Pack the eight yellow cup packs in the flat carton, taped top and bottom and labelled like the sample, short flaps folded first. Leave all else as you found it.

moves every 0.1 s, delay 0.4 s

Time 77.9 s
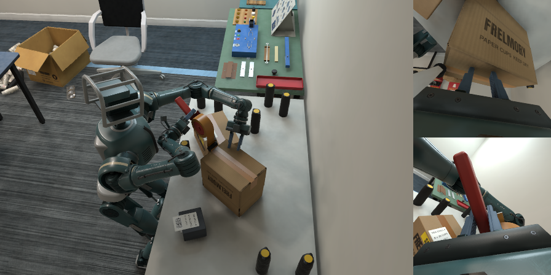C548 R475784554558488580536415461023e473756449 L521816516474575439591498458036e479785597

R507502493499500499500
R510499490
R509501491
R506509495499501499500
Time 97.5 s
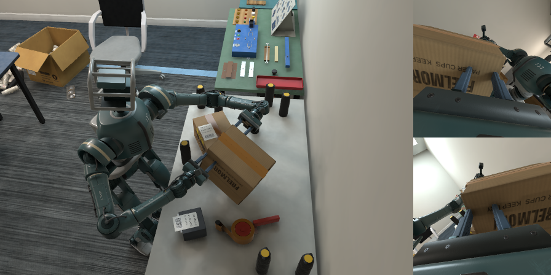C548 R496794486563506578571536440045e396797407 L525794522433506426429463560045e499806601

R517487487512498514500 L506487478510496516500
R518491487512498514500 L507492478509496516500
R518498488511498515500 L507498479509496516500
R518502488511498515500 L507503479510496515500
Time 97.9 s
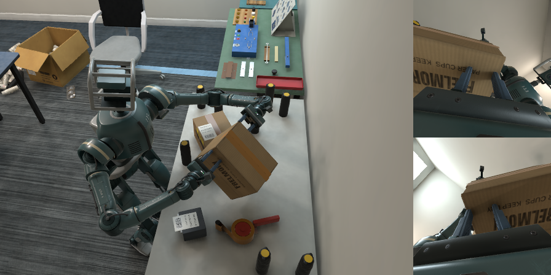C548 R502782479560502580564559451045e399792408 L529782516437503422437440549045e502801596

R518508489511499515500 L508508480510496515500
R518513489511499515500 L508512480509496516500
R519519490511499515500 L509519481509495516500
R519523491511499515500 L509523482509495516500
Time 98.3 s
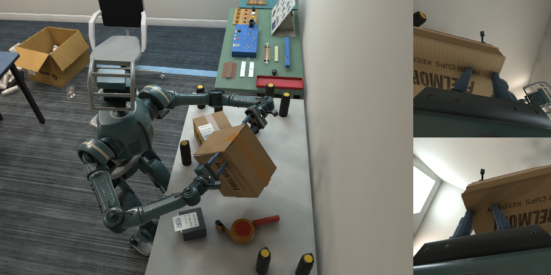C548 R508778471557500582551578464045e404790410 L534779509442500418450421535045e503799592

R519529493510499516500 L509529483509495516500
R519533494510499516500 L509533484509495516500
R519538495510498516500 L510538485509495516500
R518542496509498515500 L509542486508495515500
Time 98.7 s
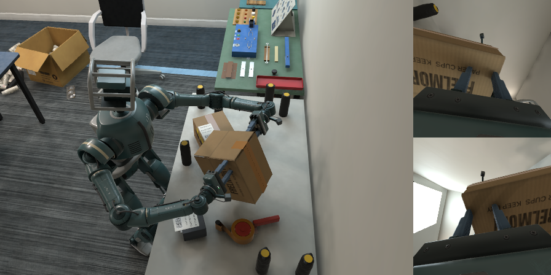C548 R514782465556500583536591477045e409791413 L538783504447499415465409523045e504799588

R514540499507500512500 L506540489506496511500
R509537503504501508500 L502537492504497507500
R505534505502501504500 L499534494502497504500
R503533506501501501500 L497533494
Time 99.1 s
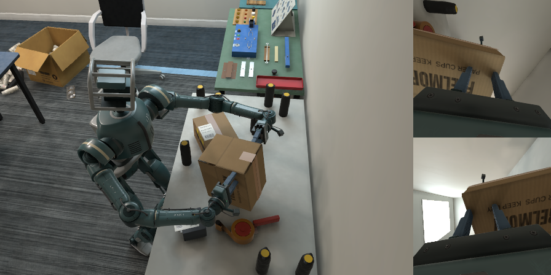C548 R522797458555500584512599493045e417795419 L544797499455500411488401506045e503803585

R502523507 L497523495500499500500
R501512506500500500500 L497512495
R500503503 L499504498
R497502498 L501502503
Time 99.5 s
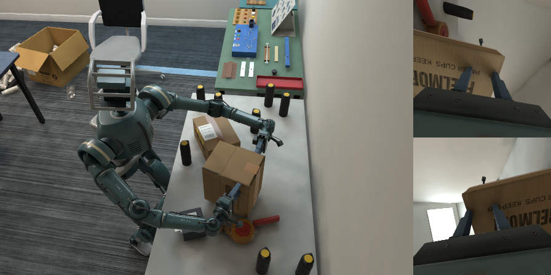C548 R525812456555501583500600499045e422801425 L546812498460500408500400500045e502808583

R494502490 L505501510
R491501483 L509500516
R493500487 L507500513
R497500495 L503500505
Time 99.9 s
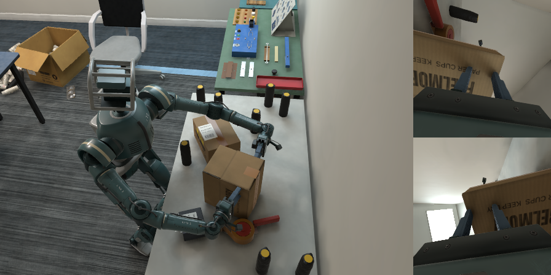C548 R525818456556501583500600499044e422805427 L546819498461500408500400500045e501811582

hold
hold
R501473499500505503503e486482482 L506485516500500500540
R500449499499510505500 L512471531500500498500
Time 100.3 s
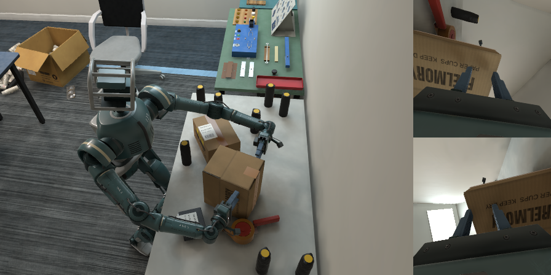C548 R523819452556501583500600499045e420805425 L549819503461500408500400500045e501810582

R491446505499512507500 L510471537500498488500
R482462512500512507500 L504485530499496478500
R474476517500513507500 L502494525499496471500
R464490523500513506500 L502496520499496465500
